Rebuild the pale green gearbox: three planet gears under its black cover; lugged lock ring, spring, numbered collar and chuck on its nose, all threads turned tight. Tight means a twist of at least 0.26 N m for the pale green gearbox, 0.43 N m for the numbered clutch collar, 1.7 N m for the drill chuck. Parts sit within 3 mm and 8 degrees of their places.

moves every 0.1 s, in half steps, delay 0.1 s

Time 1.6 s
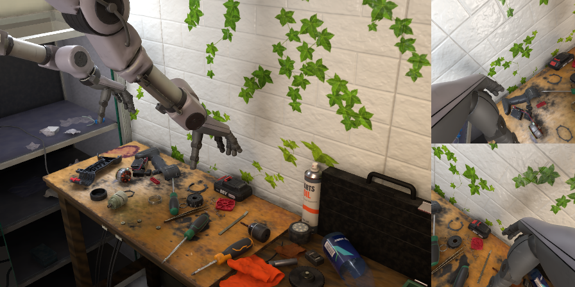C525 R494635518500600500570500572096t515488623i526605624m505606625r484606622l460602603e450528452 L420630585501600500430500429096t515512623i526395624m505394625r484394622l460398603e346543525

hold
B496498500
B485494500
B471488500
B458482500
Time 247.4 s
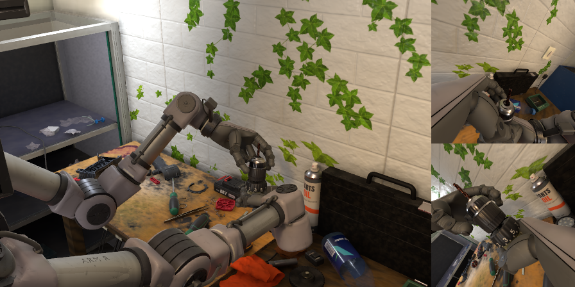C525 R511651496416515552554515583001t528559605i526608622m505544611r489554622l460602603e483620395 L523630494534565432417487446056t515488625i524418625m505418625r489460566l473462559e431637468

L508494491562510541500
L508496491560508541500
L505498490551488540500
L505500490541462538500
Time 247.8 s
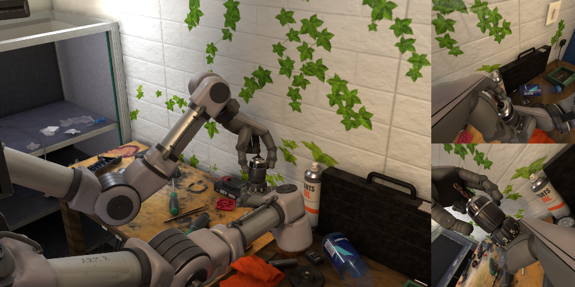C525 R511651496416515552554516583001t528559605i526608622m505544611r489554622l460602603e483620395 L523629493507594467418486445056t515488625i524418625m505418625r489460566l473462559e447626455

L503502495526432530500
L503500497514410522500
L503502500509402516500
L504502502508402515500
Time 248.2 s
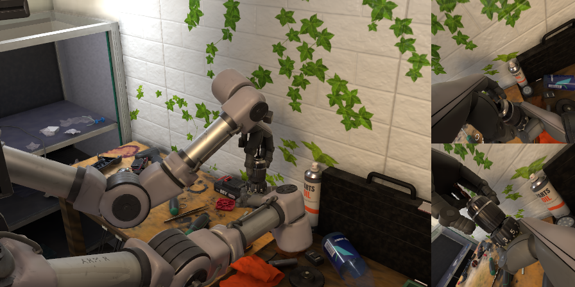C525 R511651495416515552554516583001t528559605i526608622m505544611r489554622l460602603e483620395 L523629493493599485455484412056t515488625i524418625m505418625r489460566l473462559e455618443

L501504502506414513500
L501502502506426510500
L501502502505442509500
L501502502502462506500
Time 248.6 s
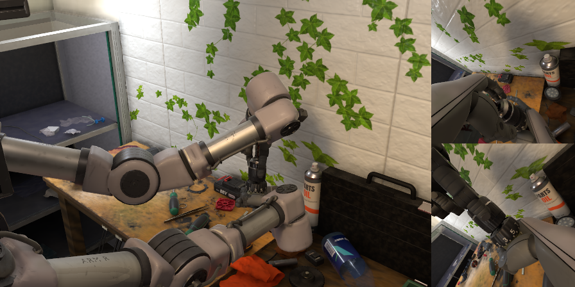C525 R511651496416515552554516583001t528559605i526608622m505544611r489554622l460602603e483620395 L523630493493599486520487403056t515488625i524418625m505418625r489460566l473462559e461604444

L498502501501480502500
L500500500500494500500
hold
hold
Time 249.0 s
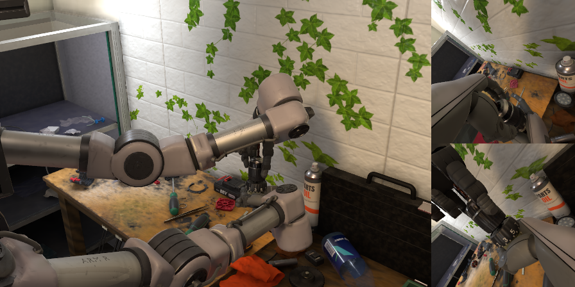C525 R511651496416515552554516583001t528559605i526608622m505544611r489554622l460602603e483620395 L523630493493599486538489408056t515488625i524418625m505418625r489460566l473462559e462598446

Lt500499500i500502500m500502500
L498500501500502500500t500496500i500505500m500505500
L498500501500504500500
L500500500499506498500t500496500i500505500m500505500
